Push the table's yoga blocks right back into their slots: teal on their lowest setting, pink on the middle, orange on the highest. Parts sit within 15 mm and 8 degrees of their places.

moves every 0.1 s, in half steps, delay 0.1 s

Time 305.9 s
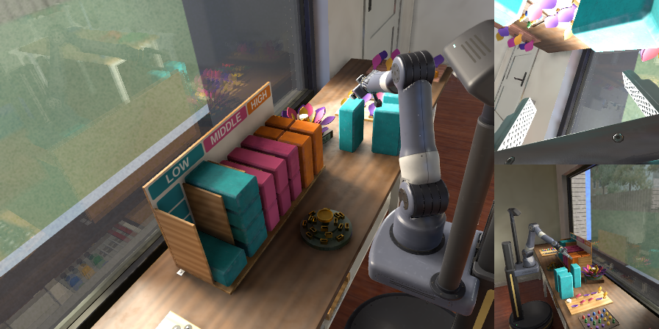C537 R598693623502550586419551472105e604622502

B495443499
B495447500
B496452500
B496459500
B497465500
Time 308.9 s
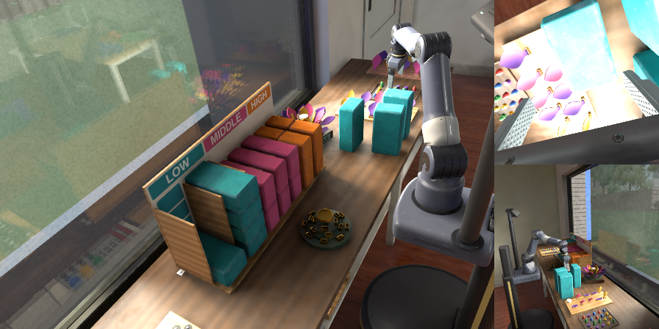C537 R638704640501599514439511422105e634633548

R513502483484494502500
hold
R502498495497498499500
hold
hold
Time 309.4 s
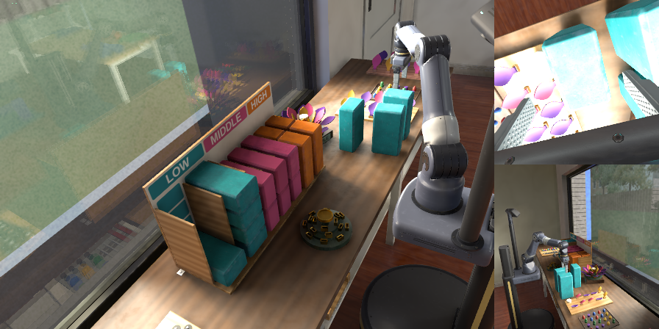C537 R641704636500600500443500418105e636637552

R497518499
R495538498
R495554498
R497560497503502501500
R497558497
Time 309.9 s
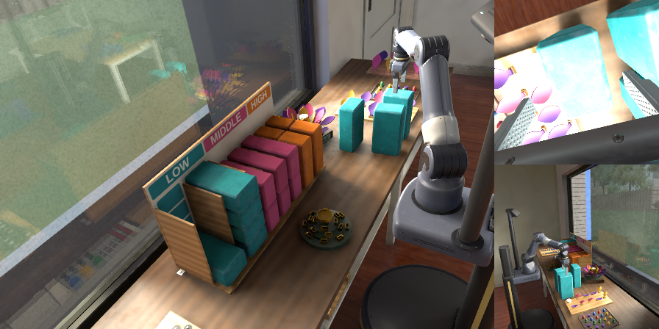C537 R641712636500600500443500418105e635637553

R499550496500500500494
R499536498
R499522498
R499508498
hold
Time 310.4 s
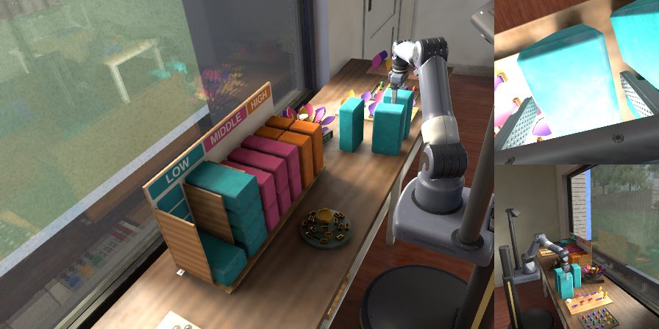C537 R640724636500600500443500418099e635640556

hold
R499498498500500500460
R499498498500500500460
R499500498500500500460
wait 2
R501498497500500500460
R501498497500500500464
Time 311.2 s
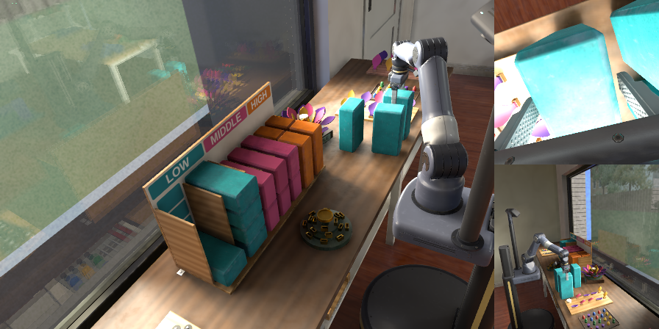C537 R640724636500600500443500418084e635640556

hold
hold
hold
R499490498
R500472500
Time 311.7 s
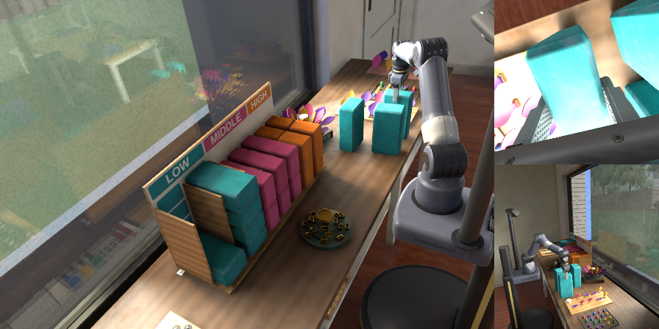C537 R640724635500600500443500418055e635640555

R496444499503498497496
R485416495505494492500
R471402491507488485500
R457406488509482478500
R450416484509478473500
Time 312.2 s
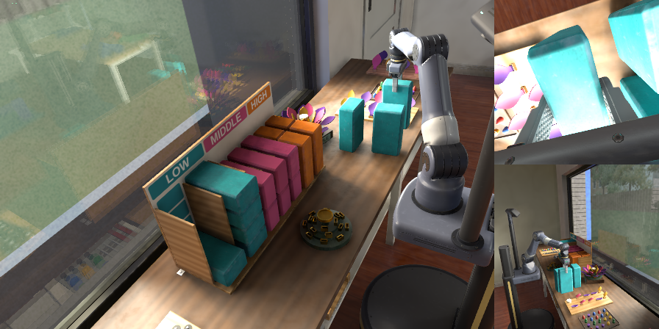C537 R637708635506600503447506415054e632634550

R446426481509478473500
R446434479511478472500
R446442479511478472500
R442446476511476472500
R444450474510476475500
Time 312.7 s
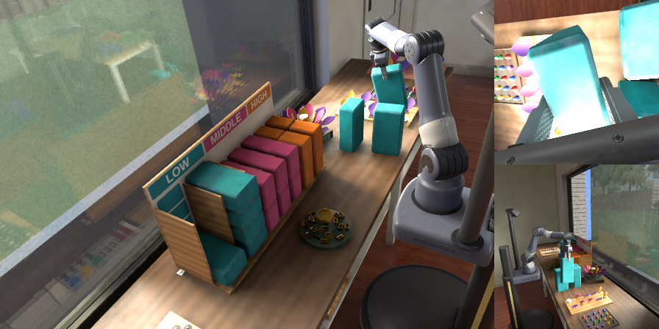C537 R621687630531593518472527408054e620625535

R442452470510476475500
R444456469509478473500
R441460466511478472500
R440466464509476473500
R439468461509476473500
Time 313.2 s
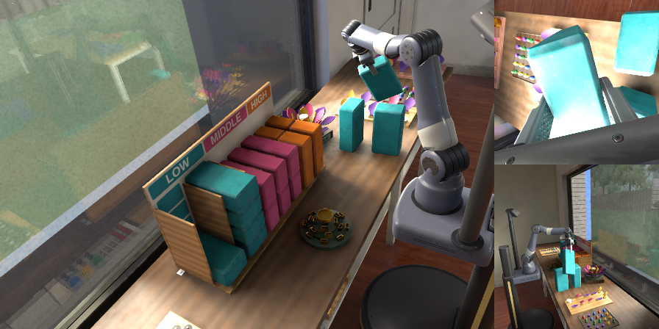C537 R607676622547582534498539408054e615621526

R439474456509476473500
R442480451508476474500
R440484445508476474500
R441490443507476472500
R441494438507476472500
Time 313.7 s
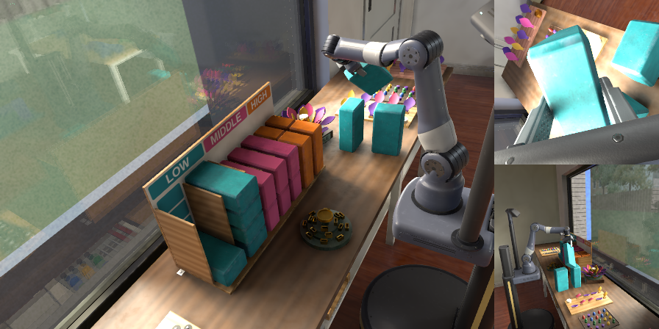C537 R590670610555565552530543415054e611618515

R445500437505478473500
R448504434505478473500
R448506427504476471500
R454508425504478471500
R456514425505478473500
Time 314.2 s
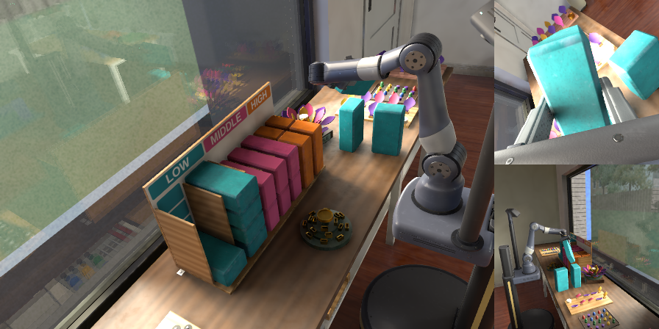C537 R574670591557546568559535427054e607617507

R455516423505476473500
R460516425504478471500
R461518423504478471500
R462522420504478471500
R465522421504478471500
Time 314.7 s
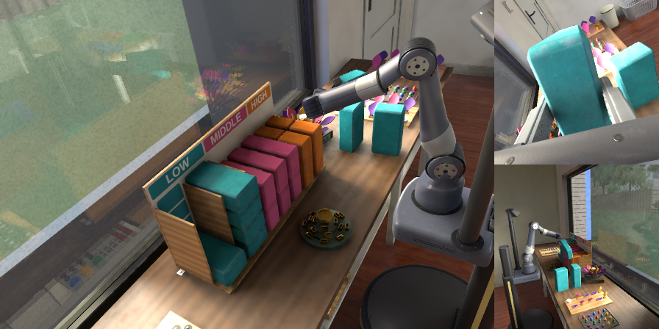C537 R561674570550527582581519444054e602618500

R466522419504478471500
R468522418505478473500
R470524417505478473500
R471526419504478471500
R472526418506476470500
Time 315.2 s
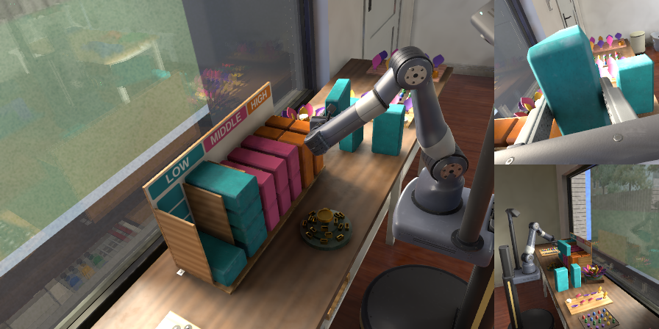C537 R552681547536511593593497464054e595620492

R474526416507476472500
R476528417505478473500
R476528415507478472500
R476528417507478472500
R477530415507478472500
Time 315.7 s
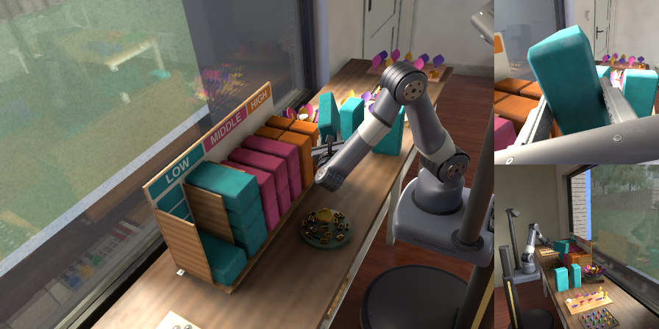C537 R544688523515498599595473485054e587625479

R478530416507478472500
R477530413507478472500
R479530414507478472500
R481530413509478471500
R481532411509478473500
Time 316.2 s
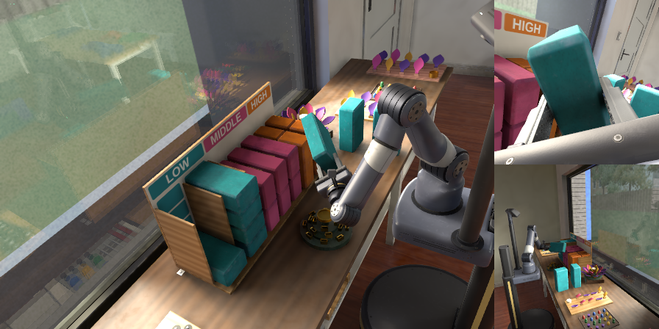C537 R537698496489490599584446503054e581634460

R479532412509478473500
R479532414509478473500
R478534410511476471500
R477532413511478472500
R474534411511478472500
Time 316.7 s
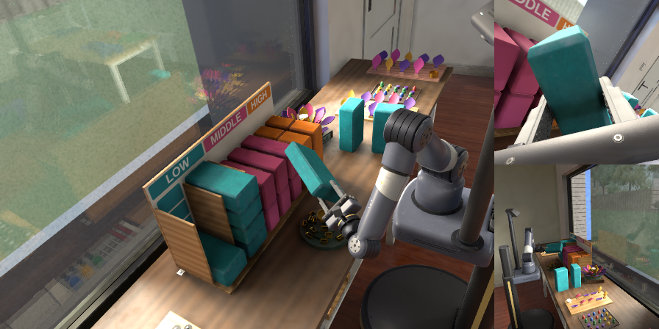C537 R531707470465487593565425513054e582643444

R471534415511478472500
R467536416511476472500
R463536422512478474500
R458536426512478474500
R453536430511478472500
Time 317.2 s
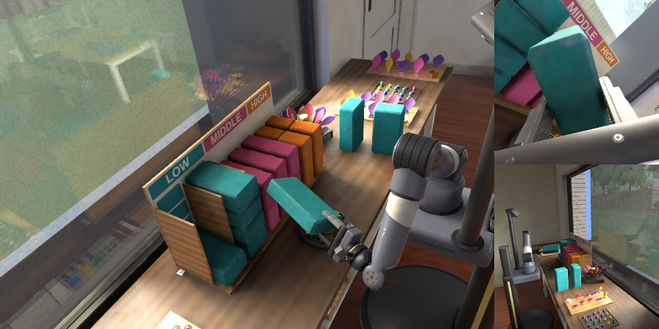C537 R523716449445488583542411515054e583651434

R448536434511478472500
R443538438512476474500
R439538443512476474500
R430538449512478474500
R422536456512478474500
